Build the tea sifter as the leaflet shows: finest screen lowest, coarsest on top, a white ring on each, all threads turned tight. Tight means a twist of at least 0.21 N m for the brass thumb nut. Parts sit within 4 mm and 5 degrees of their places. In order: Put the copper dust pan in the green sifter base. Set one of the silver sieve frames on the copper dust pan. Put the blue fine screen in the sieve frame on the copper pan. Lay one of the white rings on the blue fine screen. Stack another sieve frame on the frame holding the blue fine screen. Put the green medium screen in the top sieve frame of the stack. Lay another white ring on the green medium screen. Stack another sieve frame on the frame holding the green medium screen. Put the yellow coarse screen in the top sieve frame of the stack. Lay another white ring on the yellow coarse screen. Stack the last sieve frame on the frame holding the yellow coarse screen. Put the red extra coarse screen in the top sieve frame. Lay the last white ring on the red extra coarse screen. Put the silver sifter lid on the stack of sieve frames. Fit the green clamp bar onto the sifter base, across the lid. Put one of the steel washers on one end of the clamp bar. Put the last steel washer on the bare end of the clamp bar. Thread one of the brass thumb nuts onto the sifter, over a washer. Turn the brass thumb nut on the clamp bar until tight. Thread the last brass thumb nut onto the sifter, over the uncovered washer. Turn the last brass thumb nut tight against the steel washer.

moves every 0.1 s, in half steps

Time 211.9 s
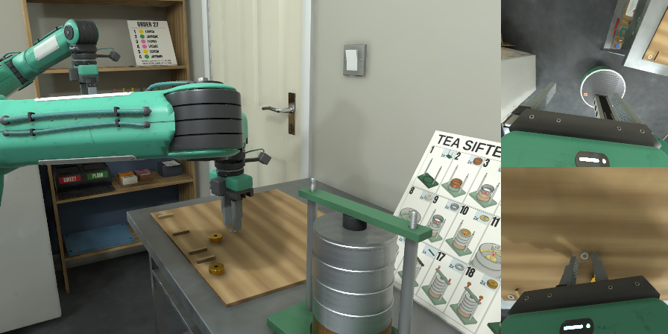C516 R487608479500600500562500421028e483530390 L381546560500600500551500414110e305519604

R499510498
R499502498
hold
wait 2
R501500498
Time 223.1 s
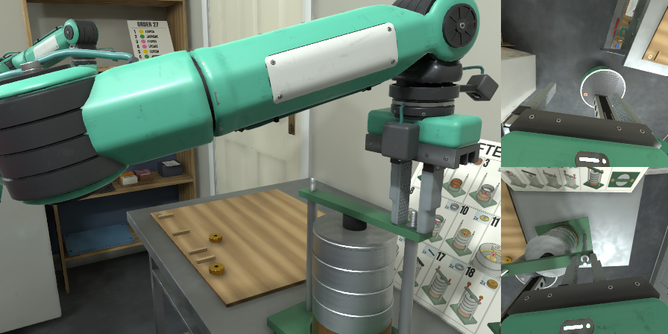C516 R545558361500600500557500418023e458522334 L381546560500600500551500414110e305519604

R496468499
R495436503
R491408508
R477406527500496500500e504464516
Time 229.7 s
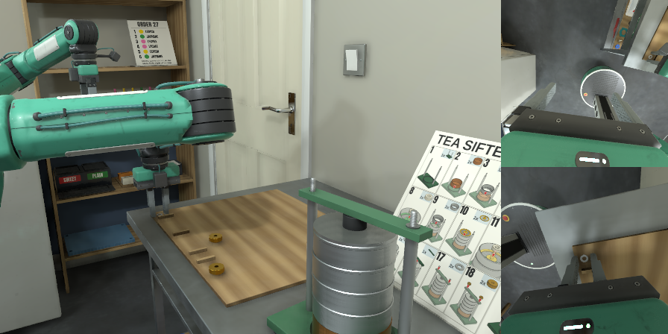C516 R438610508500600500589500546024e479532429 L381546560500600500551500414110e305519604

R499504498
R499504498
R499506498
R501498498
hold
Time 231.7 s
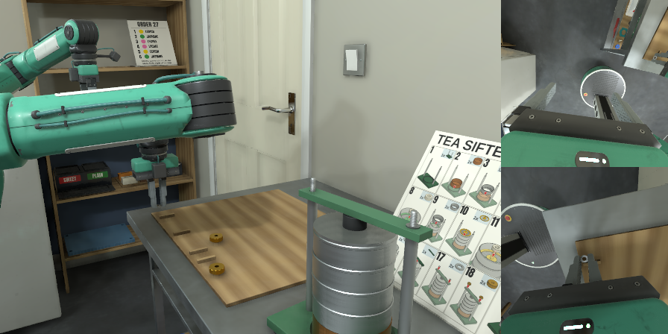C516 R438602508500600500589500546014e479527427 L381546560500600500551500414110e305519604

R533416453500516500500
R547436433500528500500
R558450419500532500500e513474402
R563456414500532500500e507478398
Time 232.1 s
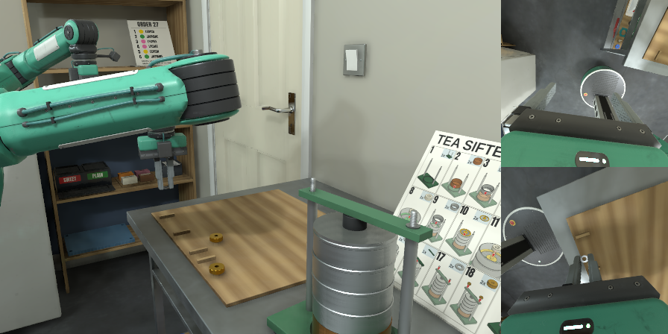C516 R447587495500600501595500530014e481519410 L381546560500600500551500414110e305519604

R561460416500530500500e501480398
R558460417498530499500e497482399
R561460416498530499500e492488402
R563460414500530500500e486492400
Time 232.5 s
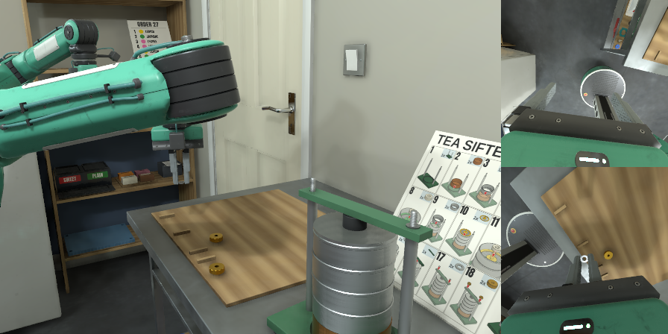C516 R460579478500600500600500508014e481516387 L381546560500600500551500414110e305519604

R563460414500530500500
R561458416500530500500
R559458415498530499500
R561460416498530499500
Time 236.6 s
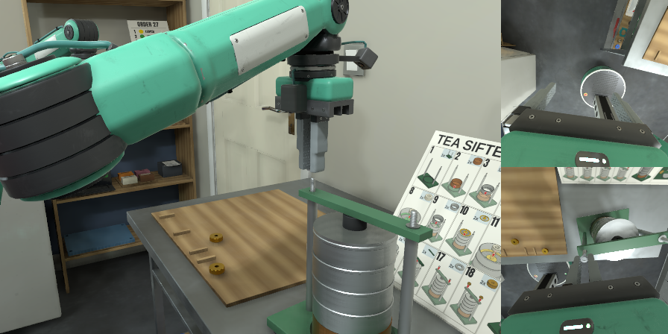C516 R521551396500600500557500418014e457521333 L382546560500600500551500414110e305519604

R499512502
R500508500
R498506499
R498506499
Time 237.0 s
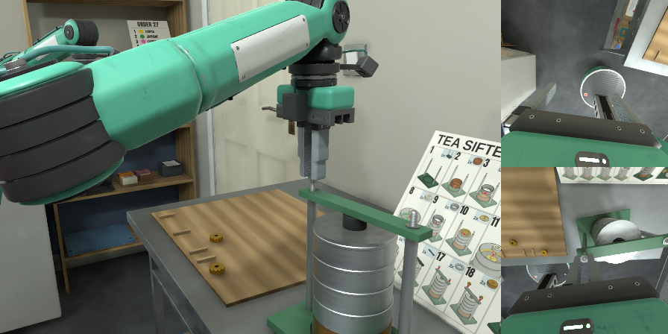C516 R521553396500600500557500418014e457522333 L382546560500600500551500414110e305519604

hold
hold
hold
R496498501
R496500501
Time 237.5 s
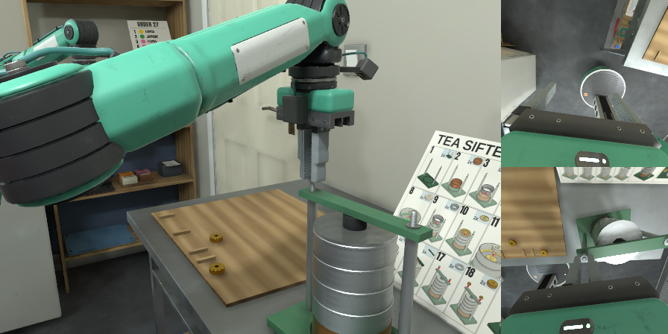C516 R521554396500600500557500418014e457522333 L382546560500600500551500414110e305519604

R498502499
R498506499
R498506499
R498506499
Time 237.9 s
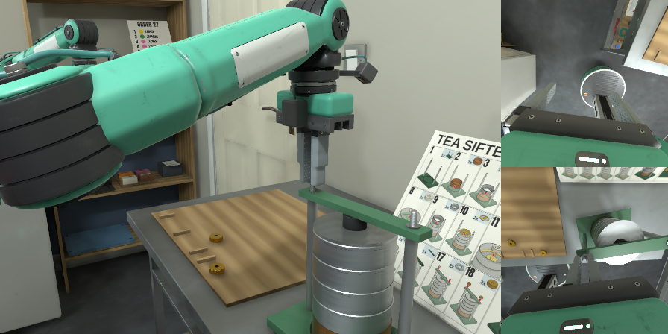C516 R521555396500600500557500418014e457522332 L382546560500600500551500414110e305519604

R498508499
R498508499
R498508501
R498508501
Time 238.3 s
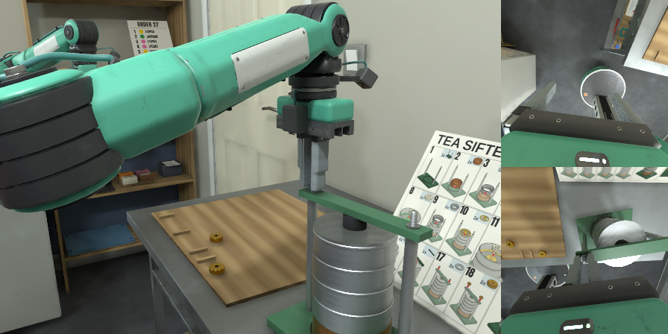C516 R521557396500600500557500418014e457523332 L382546560500600500551500414110e305519604

R498506499
hold
hold
R496500499500500500510
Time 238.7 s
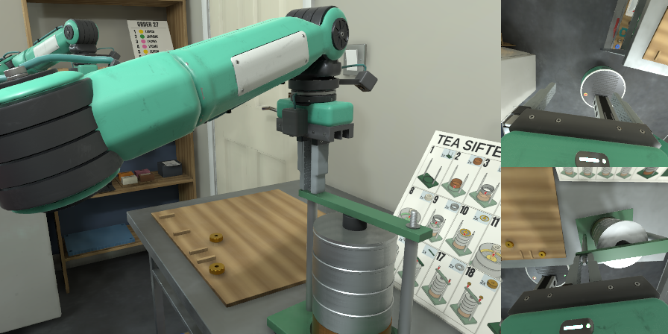C516 R521558396500600500557500418014e457523332 L382546560500600500551500414110e305519604

hold
hold
hold
R498488499
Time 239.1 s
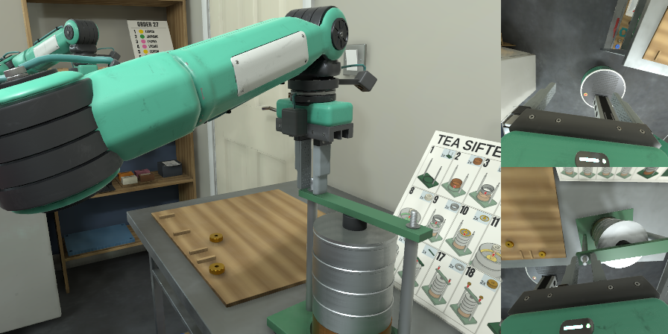C516 R521558396500600500557500418024e457523332 L382546560500600500551500414110e305519604

R498468499
R496440499e507476512
R496412501e508466517
R481410515500500500518
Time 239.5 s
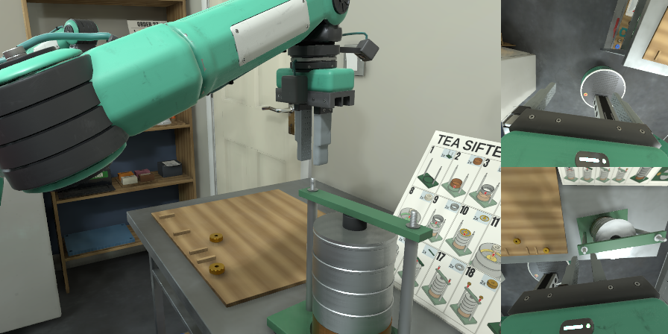C516 R521544396500600501557500418024e457519334 L382546560500600500551500414110e305519604

R456428535
R437470550498498499500
R431512557
R436550552500498500500
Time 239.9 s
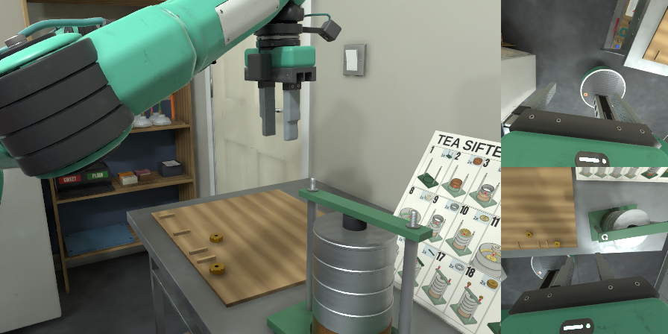C516 R508541407501600499558499419042e458517335 L381546560500600500551500414110e305519604

R445574544
R451586540501498502500
R453588538e499512496
R453588538500496500500e504514501
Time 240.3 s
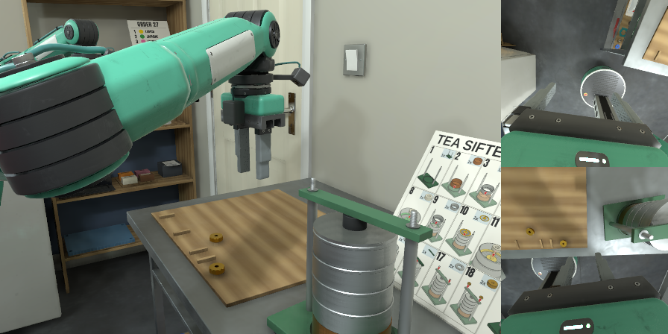C516 R498559416500600500559500419042e458521334 L382546560500600500551500414110e305519604

R453588538e507518504
R453588538e510514509
R453588538502498501500
R455584539
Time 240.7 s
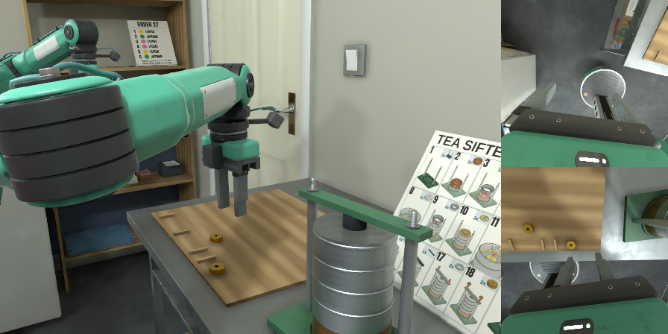C516 R488578424500600500561500421042e460524335 L382546560500600500551500414110e305519604

R456584537
R462576530500498500500
R473568521
R484552512
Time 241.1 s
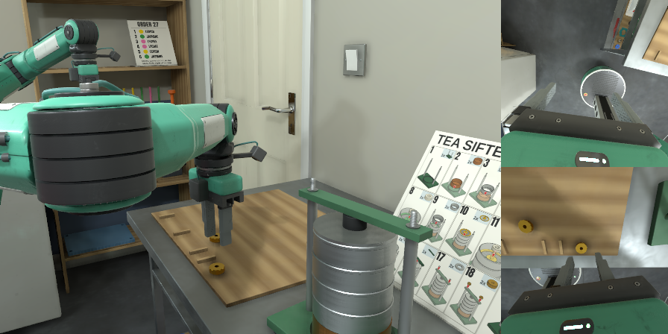C516 R482594430500600499562500421042e464527340 L382546560500600500551500414110e305519604

R493538504
R498522499
hold
R498500499
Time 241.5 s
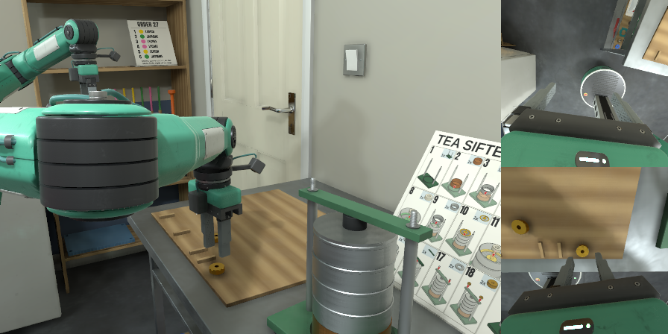C516 R481598430500600500562500421042e464529340 L381546560500600500551500414110e305519604

R498498499
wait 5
R497518503e506498508
R494536507e509502511
R494542505
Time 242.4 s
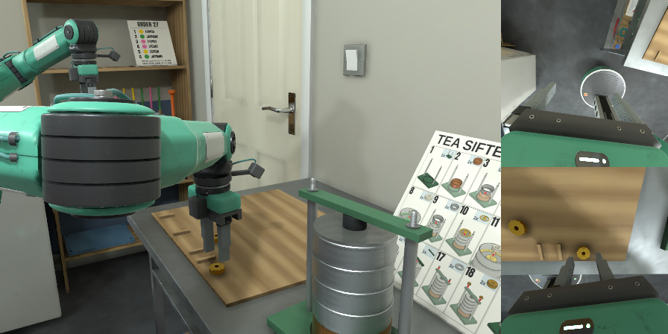C516 R481602431500600500562500421042e465529341 L381546560500600500551500414110e305519604

R498538501
R498532499
R498526499
hold
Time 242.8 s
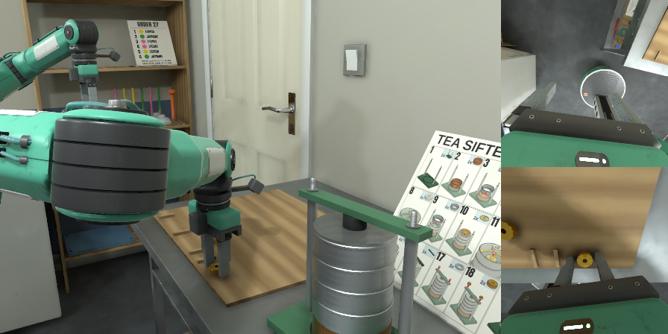C516 R481610431500600500562500421042e466532343 L382546560500600500551500414110e305519604

R498504499
R498498499
R498498499500500500460
R498498499500500500460
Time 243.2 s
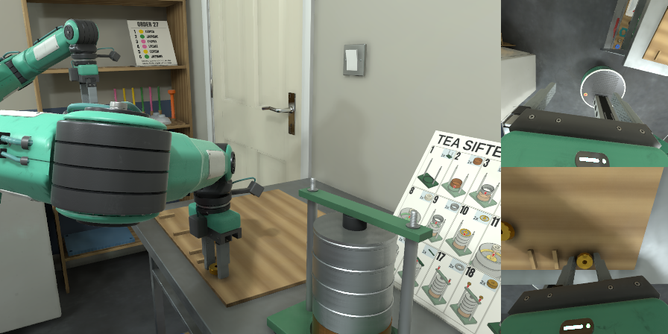C516 R481610431500600500562500421028e466532343 L381546560500600500551500414110e305519604

R498498499501500498464
hold
hold
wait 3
R501498498
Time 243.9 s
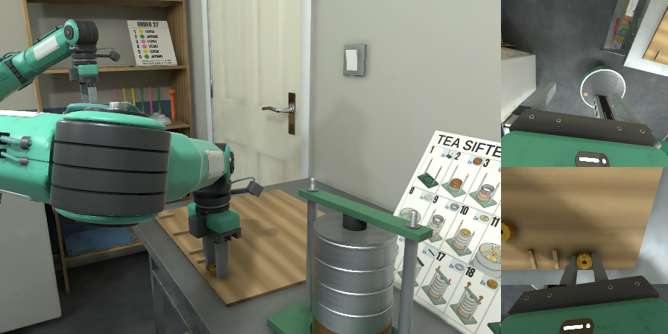C516 R480610431501600500562499421027e466532343 L382546560500600500551500414110e305519604

hold
hold
hold
R498474499
R499448498
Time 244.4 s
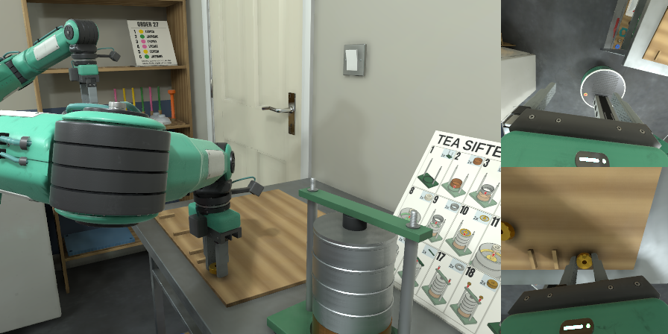C516 R481609431501600500562499421027e466531342 L382546560500600500551500414110e305519604

R502418492
R510400486e486470483
R523394473
R535400460499502502500
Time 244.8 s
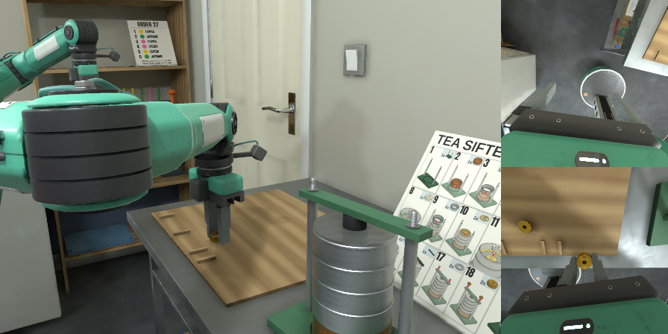C516 R484589428501600500562499421027e462526338 L381546560500600500551500414110e305519604

R542406450
R545410447
R547412447
R547410447500502500500
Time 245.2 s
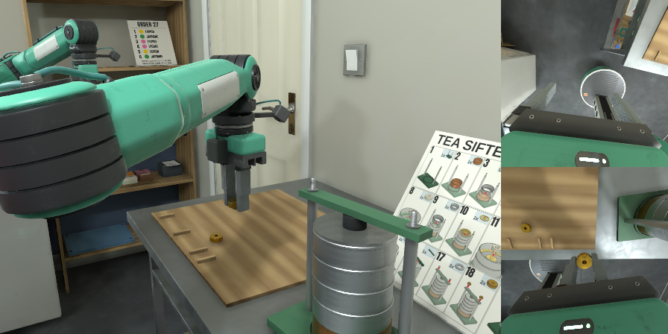C516 R493570417500600500561500421027e457525332 L382546560500600500551500414110e305519604

R547410447e488480490
R548412445
R548416443498502499500
R551424440
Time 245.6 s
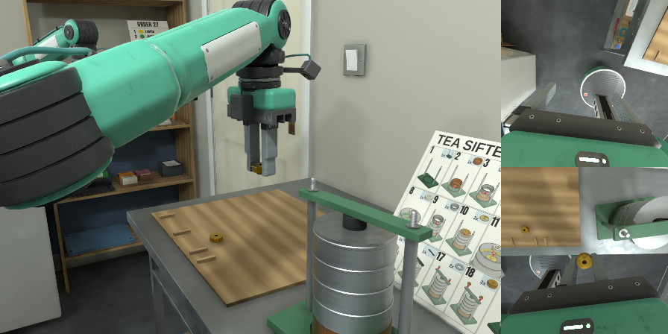C516 R504552406499600500560501420027e455521331 L381546560500600500551500414110e305519604

R562436433499502498500
R568456426
R572474419500502500500
R575488416
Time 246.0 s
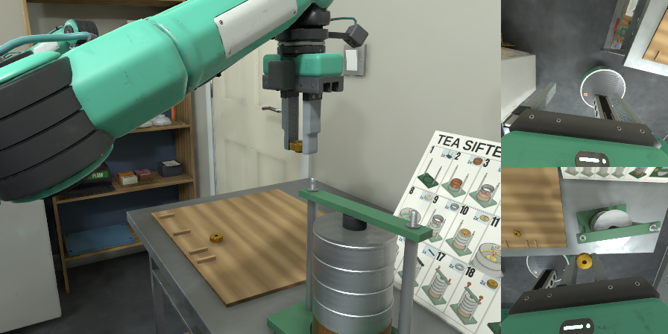C516 R518542390499600501559501419027e455520331 L382546560500600500551500414110e305519604

R575498418e506492508
R576500418499502498500e511488514
R576498420e513488519
R570500425
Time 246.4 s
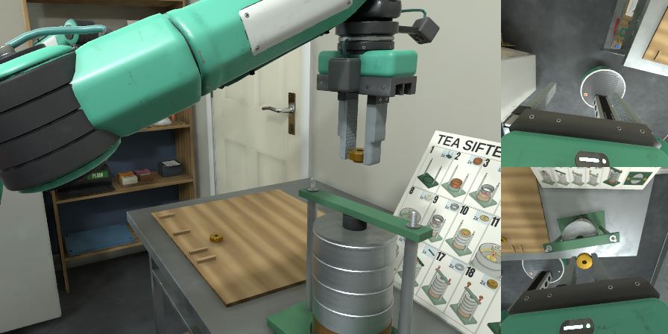C516 R535541373499600501558501419027e457518333 L382546560500600500551500414110e305519604

R559500434
R546502449499502498500
R528508469
R512514489
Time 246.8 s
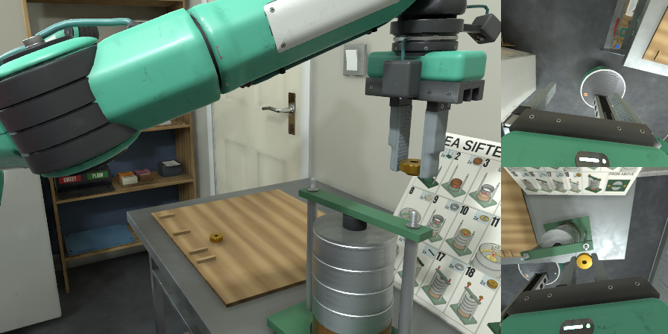C516 R545542361500600501557501418027e460517337 L382546560500600500551500414110e305519604

R502516499
R500512500
R498506501
hold
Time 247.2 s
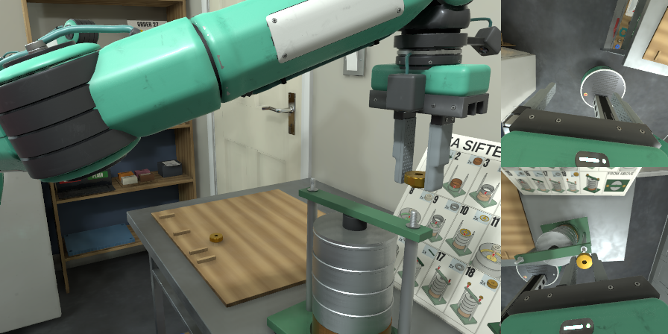C516 R546545361500600500557500418027e460518337 L382546560500600500551500414110e305519604

hold
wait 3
R496496501
R495496503
hold
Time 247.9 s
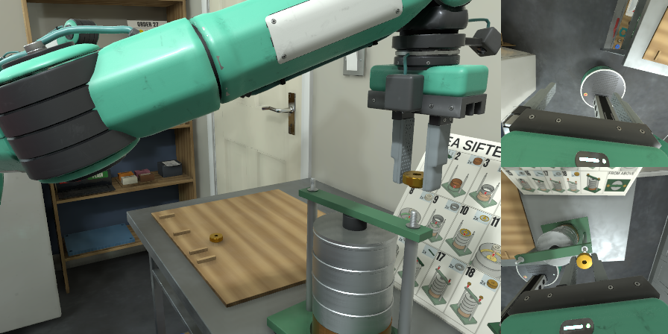C516 R545545361500600500557500418027e460518337 L382546560500600500551500414110e305519604

hold
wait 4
R498508499
R498518499
R498524499
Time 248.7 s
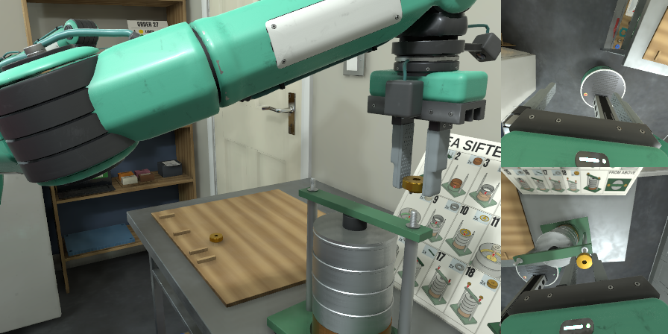C516 R545548361500600500557500418027e460519336 L382546560500600500551500414110e305519604

R499522502
R498514501
R498508499
R498506499
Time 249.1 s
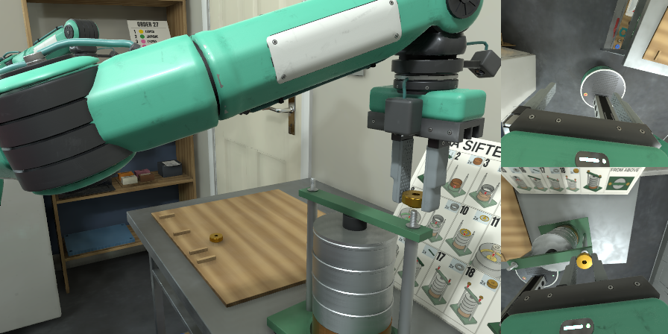C516 R546552361500600500557500418027e459520335 L382546560500600500551500414110e305519604

R498506501
hold
hold
R496500499
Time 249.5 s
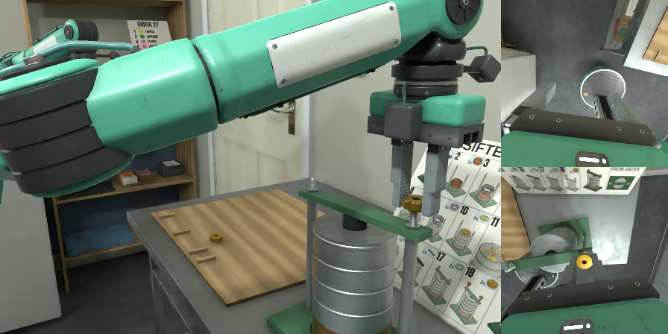C516 R546553361500600500557500418027e459521335 L382546560500600500551500414110e305519604

R496502499
R498508501
R498512501
R498498499500500500500
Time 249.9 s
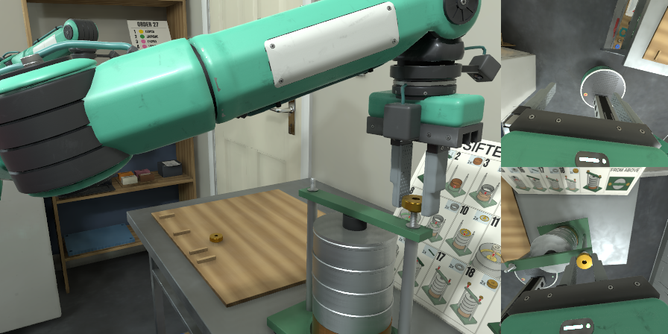C516 R546553361501600500557499418027e459521335 L381546560500600500551500414110e305519604

hold
hold
hold
hold
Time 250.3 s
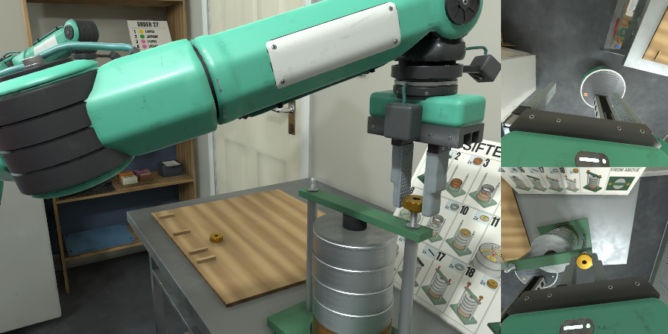C516 R546553361501600500557500418027e459521335 L382546560500600500551500414110e305519604

hold
hold
R496500501499500502500
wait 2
R498500501
hold
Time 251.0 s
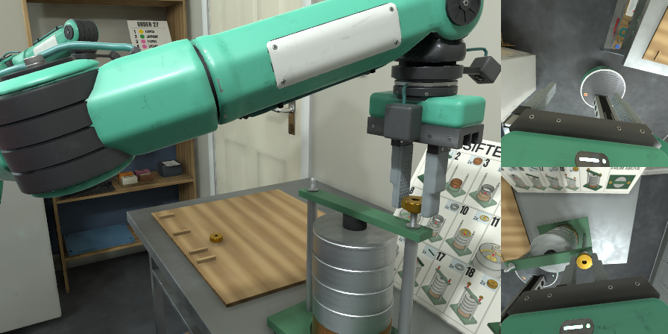C516 R545553361500600500557500418027e459521335 L382546560500600500551500414110e305519604

hold
R498500501
hold
R498500501
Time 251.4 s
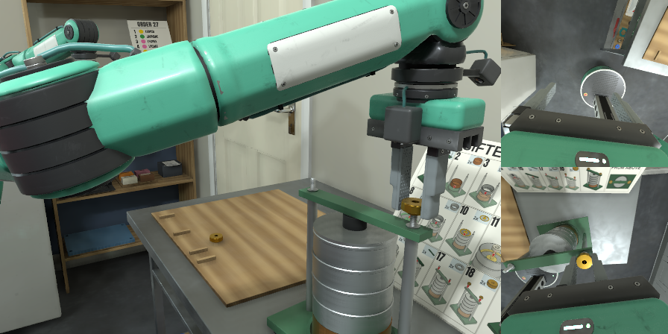C516 R545554361500600500557500418027e459521335 L382546560500600500551500414110e305519604

hold
R498500501
R498502501
hold
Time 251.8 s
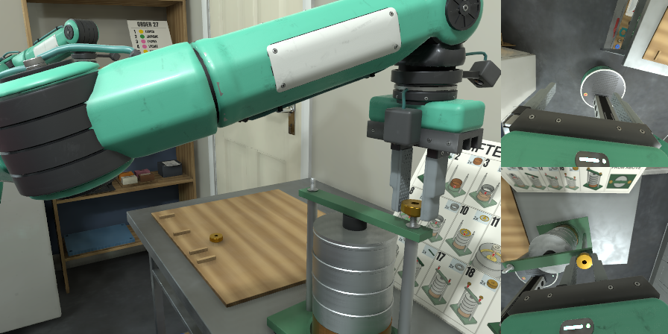C516 R545554361500600500557500418027e459521335 L382546560500600500551500414110e305519604

hold
R499498502
R499500502
hold
R499502502
hold
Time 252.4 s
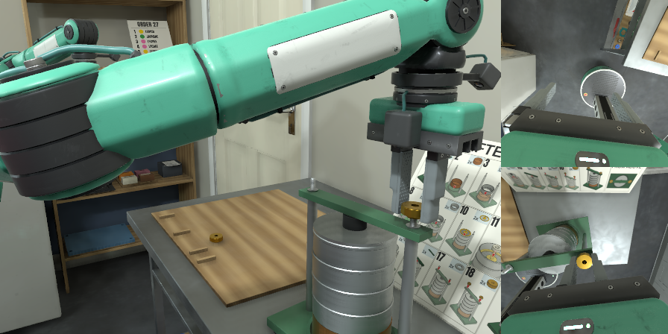C516 R545555361500600500557500418027e459522335 L382546560500600500551500414110e305519604

hold
hold
R496498499
R496500499
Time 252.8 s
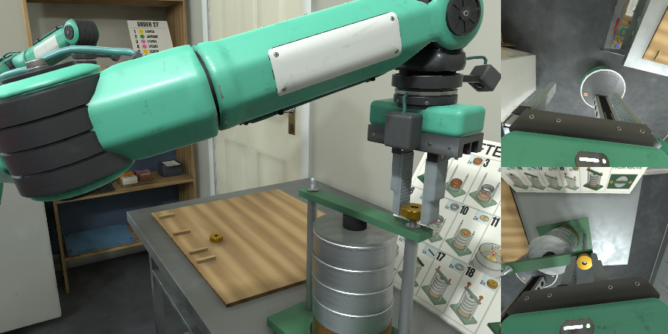C516 R546555361500600500557500418026e459522335 L382546560500600500551500414110e305519604

R496502501
R498502501
R498502501
hold
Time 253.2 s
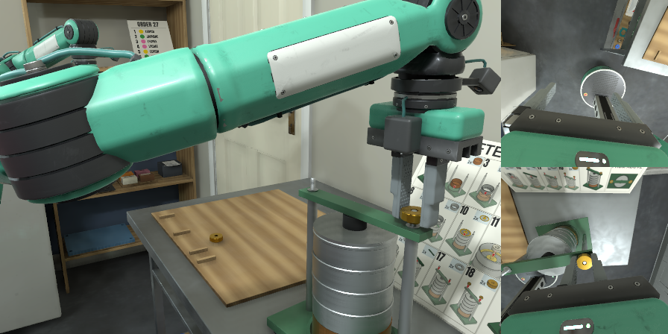C516 R546556361500600500557500418026e459522335 L382546560500600500551500414110e305519604

hold
R498502501
hold
hold
R496502499
hold
hold
R498502499
hold
R496500499
hold
R496502501
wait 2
R498500501
R499500502
hold
R500502500
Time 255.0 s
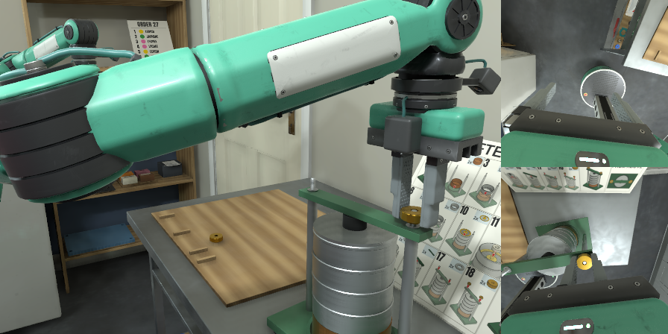C516 R546556361500600500557500418026e459522335 L381546560500600500551500414110e305519604

R499502498
R501502498
R499502498
R499502496
R497502495
R497502497
R495502496
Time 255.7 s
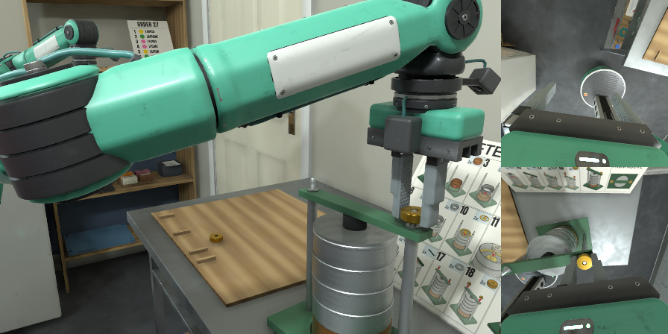C516 R546556361500600500557500418026e459522335 L382546560500600500551500414110e305519604

hold
R492502498
hold
R492502500
R494500500
R496500501
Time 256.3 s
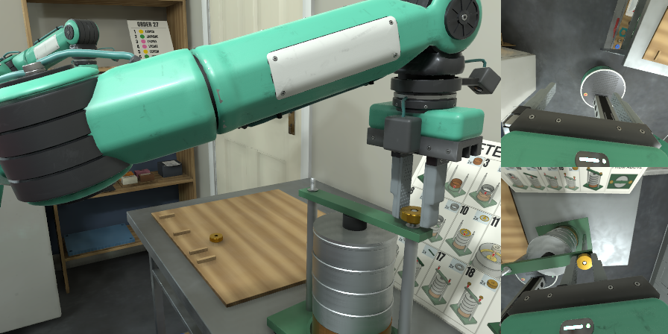C516 R546556361500600500557500418026e459522334 L382546560500600500551500414110e305519604

R498502501
R500500500
R502502501
hold
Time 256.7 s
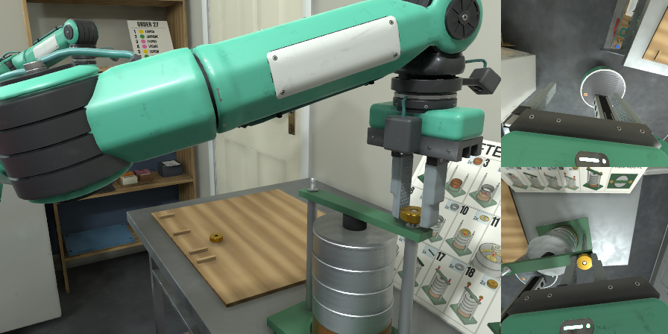C516 R546556361500600500557500418026e459522335 L381546560500600500551500414110e305519604

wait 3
R502502501
R503502503
R500498500
hold
hold
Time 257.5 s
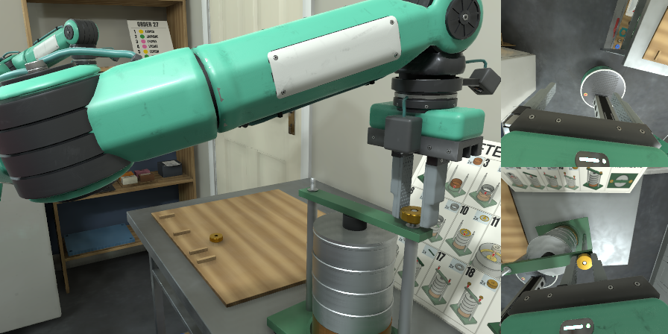C516 R546556361500600500557500418026e459522335 L382546560500600500551500414110e305519604

hold
hold
R500498500500540500500
R500498500500582500500
R500498500500600500500
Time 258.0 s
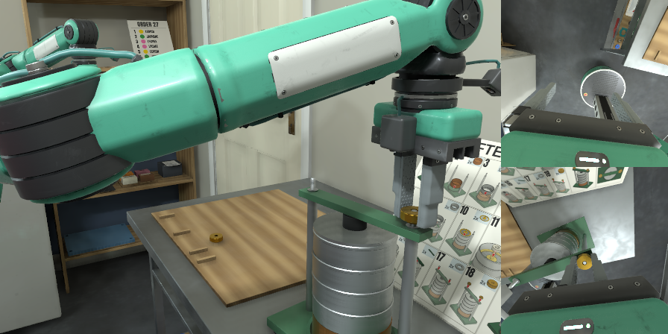C516 R546556361500600500532500405026e459522335 L382546560500600500551500414110e305519604

R499498502500602500500
R499498502500602500500
R499500502500602500500e503496505
R499500502500602500500
